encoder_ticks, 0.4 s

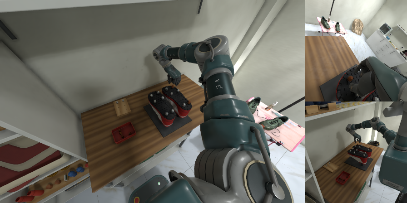R joints 106 43 -134 57 -77 103 -25, 538 -452 220, 0 0 -100, -86 -51 0, 21, tips 15 22 124, 16 72 125, 6 44 74, -10 41 66, -22 39 60. Torso joints 720. Base. Head -30 49. Camera 122 -44 678, 57 -33 -76, -50 -87 0
3253,2536,521,2697,1172,3225,1761,21,15,22,124,16,72,125,6,44,74,-10,41,66,-22,39,60,720,0,0,2048,1706,2606

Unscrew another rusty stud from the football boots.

3220,2534,524,2689,1170,3199,1766,11,15,29,124,15,64,125,6,44,74,-10,41,65,-21,39,60,720,0,0,2048,1706,2606
